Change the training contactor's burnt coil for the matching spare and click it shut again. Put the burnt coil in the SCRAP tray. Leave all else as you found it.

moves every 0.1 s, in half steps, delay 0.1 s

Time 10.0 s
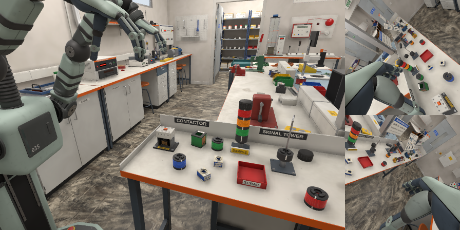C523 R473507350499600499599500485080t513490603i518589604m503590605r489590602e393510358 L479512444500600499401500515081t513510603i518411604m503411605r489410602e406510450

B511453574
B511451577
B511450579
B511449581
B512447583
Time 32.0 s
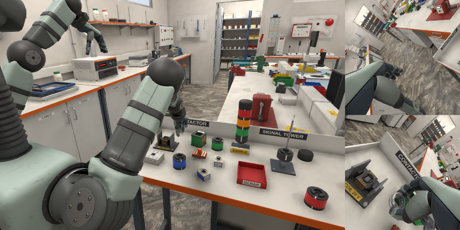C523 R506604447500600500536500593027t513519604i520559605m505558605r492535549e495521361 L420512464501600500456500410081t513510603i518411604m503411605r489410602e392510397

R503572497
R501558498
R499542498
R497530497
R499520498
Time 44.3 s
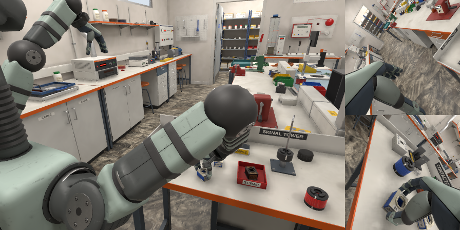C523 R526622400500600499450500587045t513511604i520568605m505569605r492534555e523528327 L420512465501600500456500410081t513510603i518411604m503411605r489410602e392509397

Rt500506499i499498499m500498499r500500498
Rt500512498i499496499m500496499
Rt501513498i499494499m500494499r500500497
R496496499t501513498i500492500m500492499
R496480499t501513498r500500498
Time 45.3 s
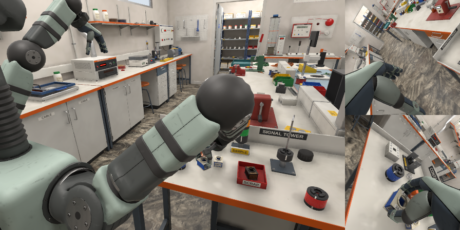C523 R526607401500600500452500588039t513514604i520566606m505566605r492534550e519523323 L419512464501600500456500410081t513510603i518411604m503411605r489410602e392509397

R460444558500526500500
R449472575500532500500r500501498
R443490582500534500500
R442496584500536500500
R443496582500536500500
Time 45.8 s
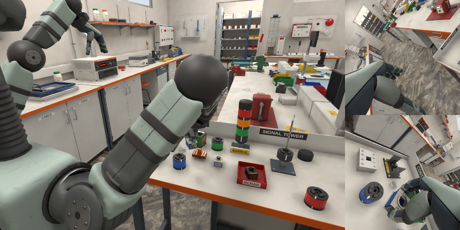C523 R514597419500600499477501597039t513514604i520566606m505566605r492535548e511516331 L420512465501600500456500410081t513510603i518411604m503411605r489410602e392509397

R441496582502536501500r500501499
R441496582502536501500
R443498582500536500500
R445498583500536500500
R445498581502536499500
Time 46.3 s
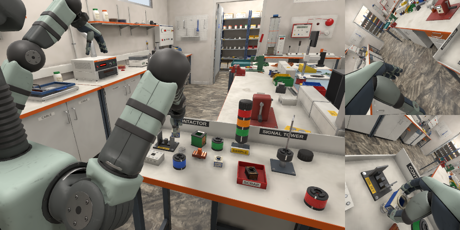C523 R499597442500600499511501599039t513514604i520566606m505566605r492536547e497515352 L419512464501600500456500410081t513510603i518411604m503411605r489410602e392509396

R447506575502534499500
R451516566500530500500
R470530542500520500500
R487542517
R499542502502502501500
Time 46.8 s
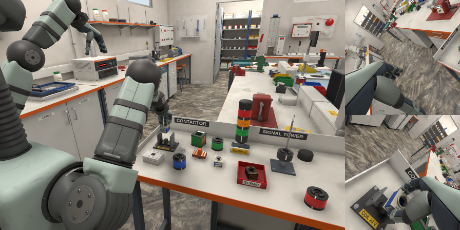C523 R487603459500600500535500594039t513514604i520566606m505566605r492536547e481522370 L419512465501600500456500410081t513510603i518411604m503411605r489410602e392509396

R503534497
R501520496
hold
hold
hold
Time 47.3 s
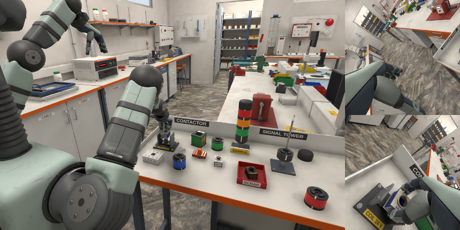C523 R487609460500600500535500594039t513514604i520566606m505566605r492536547e482526373 L419512465501600500456500410081t513510603i518411604m503411605r489410602e392509396

hold
hold
R501498496
R503498497
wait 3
R499508498
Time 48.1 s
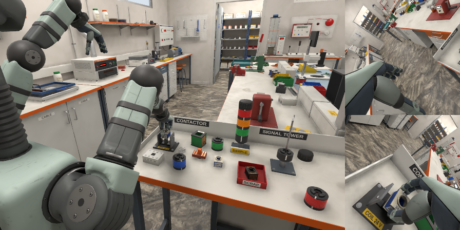C523 R488609460500600500535500594039t513514604i520566606m505566605r492536547e482525373 L419512465501600500456500410081t513510603i518411604m503411605r489410602e392509396

R498518499
R498522499
R498518499
R499518498
R499520496
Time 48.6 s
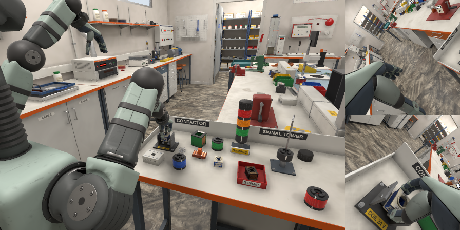C523 R487613460500600500535500594039t513514604i520566606m505566605r492536547e482528375 L419512465501600500456500410081t513510603i518411604m503411605r489410602e392509396

R501522496
R501524496
R499514498
hold
hold
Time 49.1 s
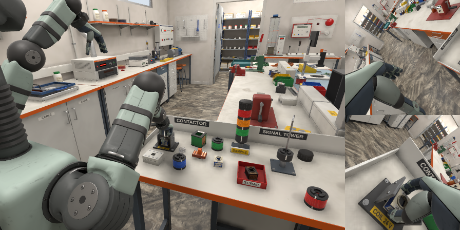C523 R487619460500600500535500594039t513514604i520566606m505566605r492536547e483530377 L419512465501600500456500410081t513510603i518411604m503411605r489410602e392509396

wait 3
R499500498
hold
hold
Rt500507499i500496499m500496499
R499498498t500499500i500499500m500499500
Ri500501500m500501500
hold
Rt500499500i500501500m500501500
R499494498i500501500m500501500
R499478498t500495500i500505500m500505500
R501456498t500493500i500507500m500507500r500499504
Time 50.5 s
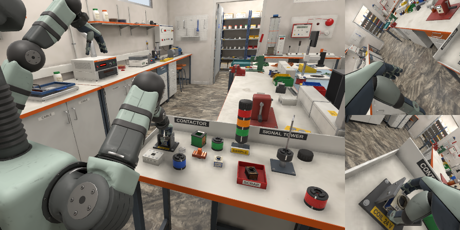C523 R487618460500600500535500594044t513512604i520568605m505568605r492536547e482530377 L419512465501600500456500410081t513510603i518411604m503411605r489410602e392509396

R501434496i500505500m500505500r500498505
R504422493i500502500m500502500r500498505e503470474
R524430480r500499505
R549450463r500500504
R567478452
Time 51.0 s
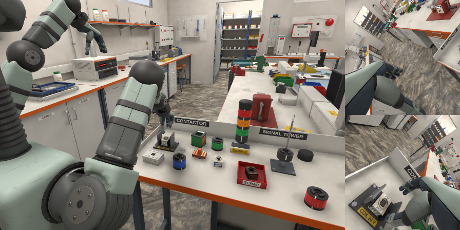C523 R491601457500600500535500594056t512505604i520574606m505574605r492533553e483522370 L419512465501600500456500410081t513510603i518411604m503411605r489410602e392509396

R572500449
R564526455
R549544465
R527554478
R511556489
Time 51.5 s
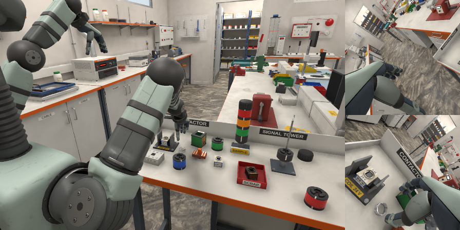C523 R507607446500600500535500594056t512505604i520574606m505574605r492534555e495520361 L419512464501600500456500410081t513510603i518411604m503411605r489410602e392509397

R503552495
R501540498
R498520499
hold
R497498497
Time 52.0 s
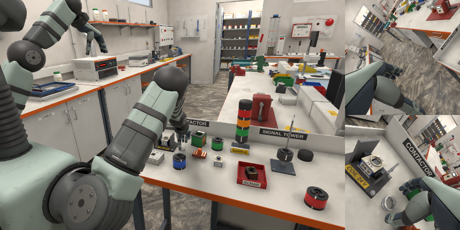C523 R508617445500600500535500594056t512505604i520574606m505574605r492534555e498525365 L419512465501600500456500410081t513510603i518411604m503411605r489410602e392509396

hold
R498500499t500502500i500499500m500498500
R500512500t500506500i500495500m500495500
R499526498t500509500i500492500m500492500
R499530498t500511500i500490500m500490500
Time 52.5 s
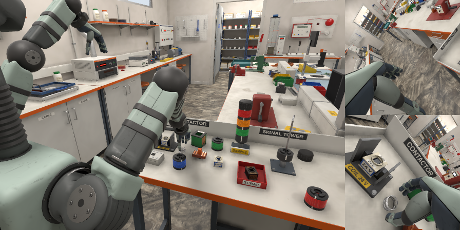C523 R508619445500600500535500594050t513508604i520571606m505571605r492534555e498526365 L419512465501600500456500410081t513510603i518411604m503411605r489410602e392509396

R499528498t500511500i500489500m500489500
R501520498t500501500i500499500m500499500
R501510498t500506499i499497499m500497499r500500499
R499504498t500501500i500496500m500497500r500500501
Rt500504500i500495500m500495500
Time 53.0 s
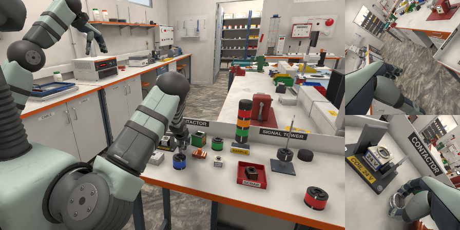C523 R508625445500600500535500594030t513518604i520562605m505562605r492534555e499529368 L419512465501600500456500410081t513510603i518411604m503411605r489410602e392509396

Rt500502500i500499500m500499500
R498496499t501507498i499499499m500499499r500500498
R498478499t501511497i499497499m500498498
R499454498t501510498r500500497
R499428498t501510498i500493499m500494499r500500497
